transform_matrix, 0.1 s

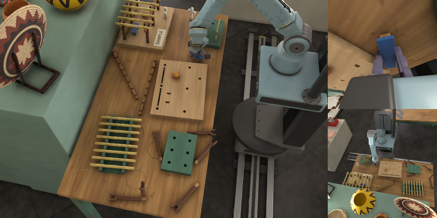R 516 9 31, 0 0 -100, -53 -85 0, 25. Base. Camera 457 1132 1294, 11 -52 -85, -98 -19 0
matrix: 0.847 -0.531 -0.002 0.516 -0.531 -0.847 -0.004 0.009 0.001 0.005 -1.000 0.031; gripper: 0.025
base: 0.000 0.000 0.000

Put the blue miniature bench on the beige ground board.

matrix: 0.845 -0.535 -0.002 0.517 -0.535 -0.845 -0.004 0.010 0.001 0.005 -1.000 0.037; gripper: 0.000
